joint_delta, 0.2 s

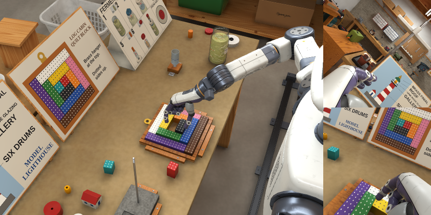R joints 39 73 -58 128 45 -43 64, 472 -203 76, 5 38 -92, 99 11 10, 36, tips 15 12 124, 15 81 125, 6 44 69, -10 40 61, -22 40 55. L joints -5 19 51 124 80 -63 49, 453 421 257, 65 -76 -6, -76 -65 -3, 96, tips 15 12 123, 21 -106 124, 4 -106 125, -13 -107 122, -28 -104 102. Torso joints 659. Base. Camera 197 569 1043, 27 -62 -74, -92 -39 0

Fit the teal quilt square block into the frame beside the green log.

R543438472457527544327497t500502500i500498500m500500504r500500501l501499504
